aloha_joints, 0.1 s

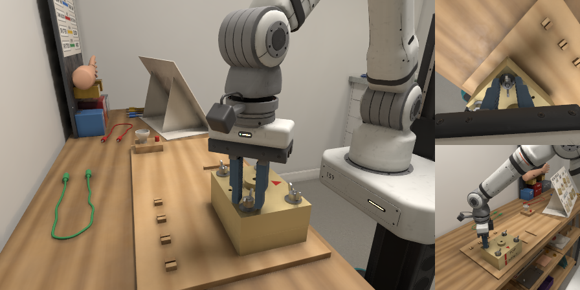R joints -21 23 105 0 52 154, 530 185 106, 0 0 -100, 74 -68 0, 25. Torso joints 467. Camera 692 520 328, -30 -89 -35, -95 32 0
[-0.374, 0.407, 1.836, 0.001, 0.903, 2.688, 0.22, 0.467]

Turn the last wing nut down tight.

[-0.371, 0.383, 1.815, 0.001, 0.948, 2.685, 0.00, 0.467]
